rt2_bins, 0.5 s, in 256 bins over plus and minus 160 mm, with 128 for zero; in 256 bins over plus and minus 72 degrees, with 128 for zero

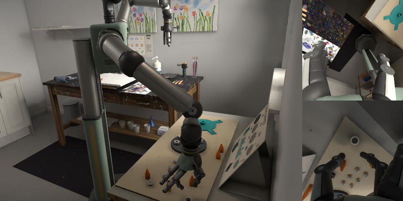R 396 -700 872, -4 -1 -100, -98 -20 4, 37, tips 0 -28 145, 23 103 129, 0 27 147, -23 102 129. L 425 387 1311, 0 0 -100, 0 -100 0, 126, tips 0 76 145, 23 -74 147, 0 -74 147, -23 -74 147. Base. Camera 267 -1434 1491, 0 94 -33, 100 -2 -5

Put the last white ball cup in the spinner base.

0 123 111 116 128 128 122 180 128 128 128 128 128 128 128 128 128 128 128 128 128 128 128 128 128 128 0 128 128 128 128 128 128 128 128 128 128 128 128 128 128 128
